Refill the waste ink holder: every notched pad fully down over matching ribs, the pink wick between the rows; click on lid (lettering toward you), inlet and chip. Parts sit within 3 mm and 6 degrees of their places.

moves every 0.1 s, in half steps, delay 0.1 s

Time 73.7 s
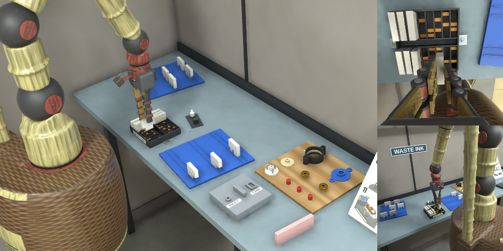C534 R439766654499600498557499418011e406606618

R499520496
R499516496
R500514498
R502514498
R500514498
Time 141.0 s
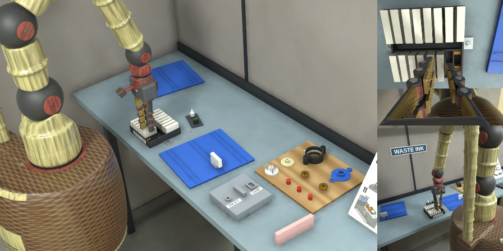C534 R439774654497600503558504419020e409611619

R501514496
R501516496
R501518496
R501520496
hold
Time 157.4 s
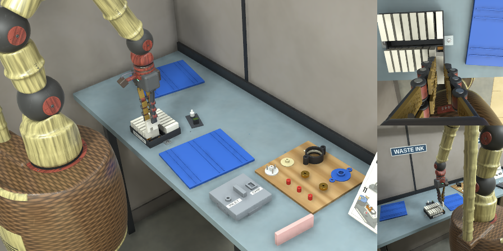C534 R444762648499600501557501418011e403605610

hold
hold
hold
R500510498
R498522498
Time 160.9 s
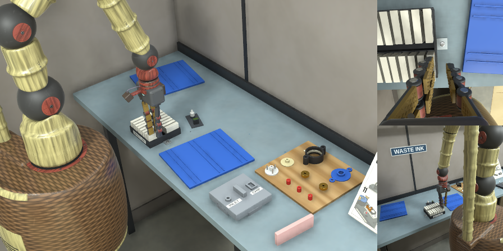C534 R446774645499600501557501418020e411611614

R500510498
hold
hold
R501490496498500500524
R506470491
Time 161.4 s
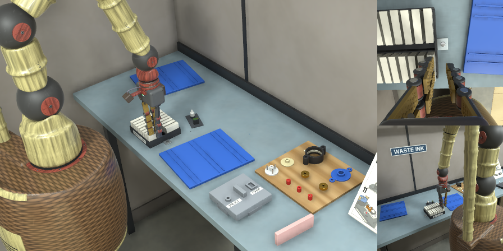C534 R446774645498600501557502418020e412611615

R520454471
R537452446500500498500
R559466420
R576480407
R583492401498502500500
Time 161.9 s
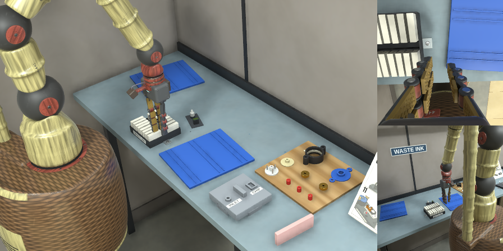C534 R453766636499600501557502418028e409607607

R583496401
R582498398496502497500
R580498398496502497500
R580498398
R582496400496502499500
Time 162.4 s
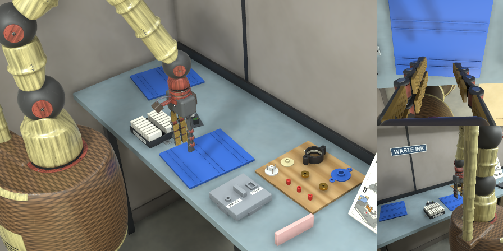C534 R472765614499600502556502417044e419608597

R582496400
R582498400498502498500
R580498400498502498500
R579496402
R579496402496502497500
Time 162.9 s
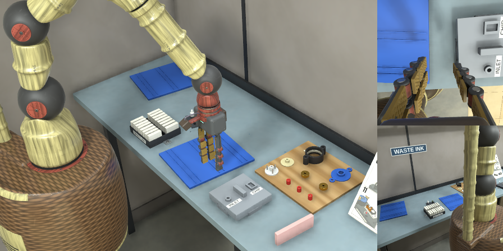C534 R495765587499600502555502416044e431613587

R579496402
R579496402496502497500
R579496402498502500500
R581496402498502498500
R579498402498502498500
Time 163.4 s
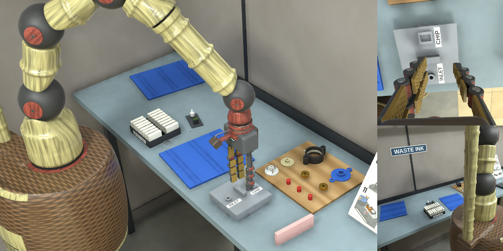C534 R515765562499600501553501415044e443620576

R579498402
R577500403498502498500
R573508411
R563518421498502498500
R541526447
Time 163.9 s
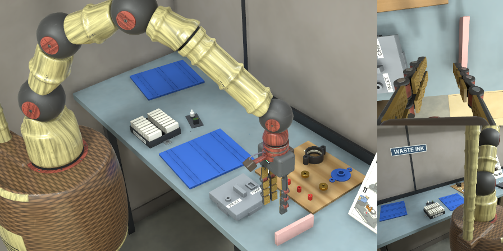C534 R533766540499600501552501415044e456632563

R520530473
R506520493
hold
hold
R496496501498500500500
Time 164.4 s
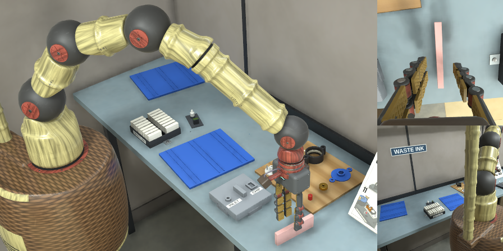C534 R541772531500600501552501414044e461640559

hold
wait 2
R498496500
hold
R496494501
hold
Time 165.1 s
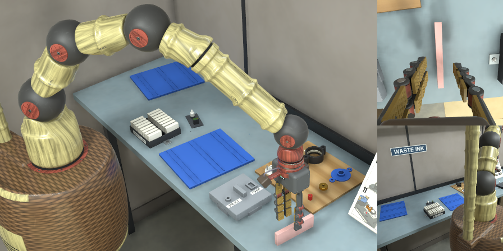C534 R541772531500600500552500414044e461640559

hold
hold
hold
R498508500500500500464
R500520502
R498526502
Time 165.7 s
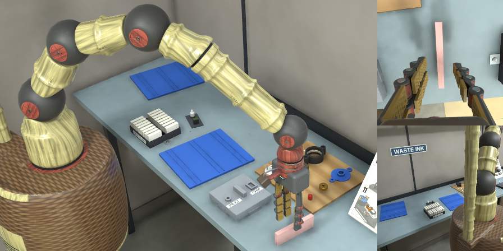C534 R541773531500600500551500414044e461640559

R500518500
R498508500
hold
hold
hold
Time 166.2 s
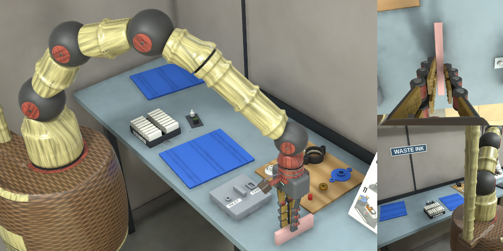C534 R541777531500600500552500414012e463643559

hold
R496474499500500500496
R496448501
R490416508500496498500
R479406522500488500500
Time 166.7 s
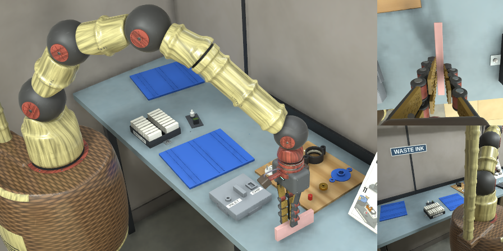C534 R541771531500600500552500414011e461640559

R461414549500478500500
R442440576502472500500
R428468595502466500500
R422486603502462500500
R419496606502460500500
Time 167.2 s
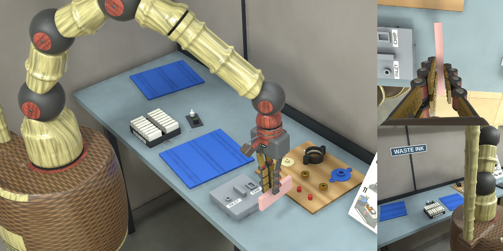C534 R529756548501600500569499428011e449624568

R419498608502460500500
R419498606502460500500
R419498606502462500500
R419498606504462501500
R419498608504460503500
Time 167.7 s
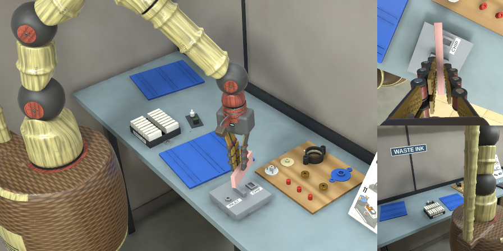C534 R511756572502600501588499453011e435613581

R419498608504460503500
R419498608502460500500
R419496608504460501500
R419496608504460501500
R419496608504460501500
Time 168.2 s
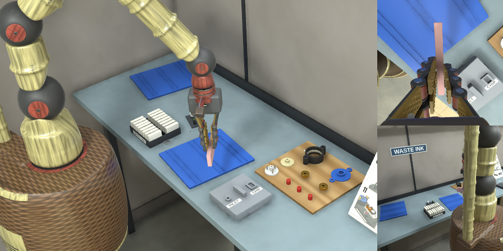C534 R489756601501600502599500489011e422607592

R419498608504460501500
R419498608504462501500
R419498608504462503500
R419496608504460503500
R419498608504460503500
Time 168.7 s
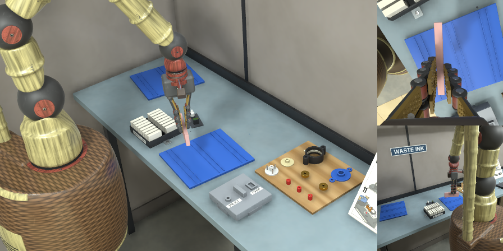C534 R469756628500600503597500523011e410604600

R421498608504460501500
R421500606504462503500
R424506601505468503500
R432514592505474503500
R452526564504482503500
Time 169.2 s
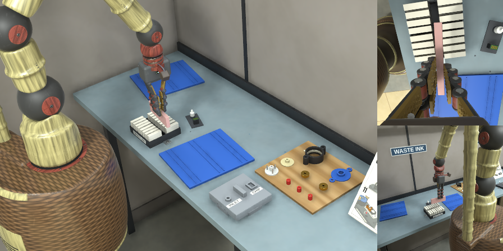C534 R450757654498600504586500552011e404604609

R475530534
R494522511
R500508502502498500500
hold
hold
